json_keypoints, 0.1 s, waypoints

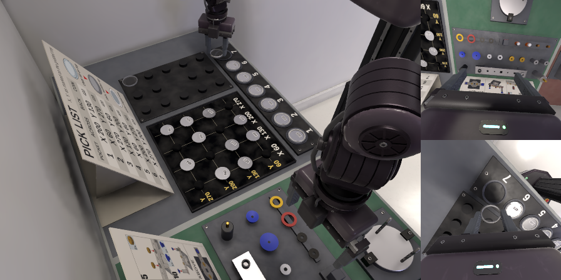R 212 -422 58, 0 0 -100, -70 71 0, 45. L 417 285 237, 0 0 -100, 0 100 0, 110. Base. Camera 658 396 742, -28 -55 -79, -88 47 -2
{"right": {"points": [211.5, -422.3, 177.9, 234.7, -445.1, 57.9, 188.8, -398.9, 57.9]}, "left": {"points": [417.0, 285.1, 356.8, 416.7, 349.9, 236.7, 416.7, 219.9, 236.8]}, "base": [0.0, 0.0, 0.000]}

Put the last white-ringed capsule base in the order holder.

{"right": {"points": [178.5, -440.7, 167.0, 198.9, -461.8, 47.1, 157.6, -420.7, 47.0]}, "left": {"points": [417.6, 285.1, 356.4, 417.4, 349.9, 236.4, 417.5, 219.9, 236.5]}, "base": [0.6, 0.7, 0.000]}
